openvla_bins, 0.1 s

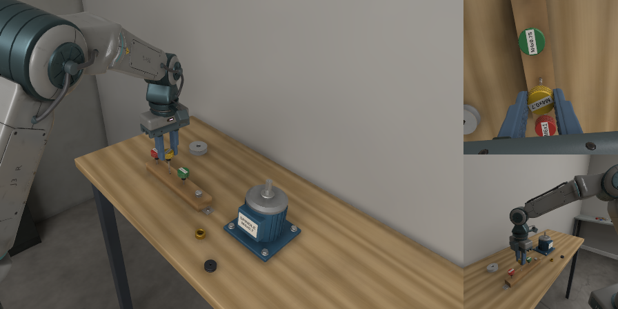R -165 -6 865, -4 82 57, -75 35 -56, 28. Base. Camera 1437, 5 -83 -55

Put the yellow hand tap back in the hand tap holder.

128 128 128 127 153 146 0 128 128 128
